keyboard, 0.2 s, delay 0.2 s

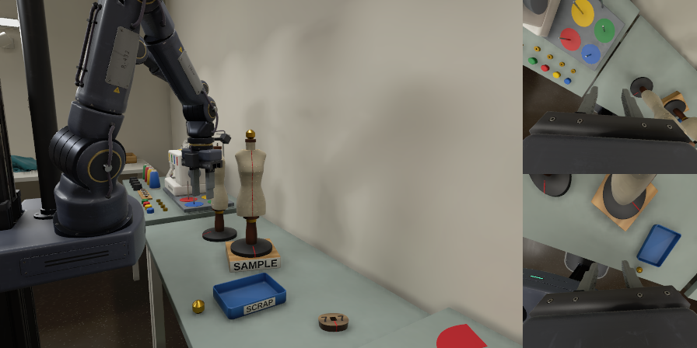R -161 196 834, 0 100 1, 81 1 -59, 44. L -261 97 1332, 0 100 0, 85 0 -53, 44. Base. Camera 429, 0 17 99, 100 0 0

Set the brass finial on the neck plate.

R> d4 f32 s40 e1
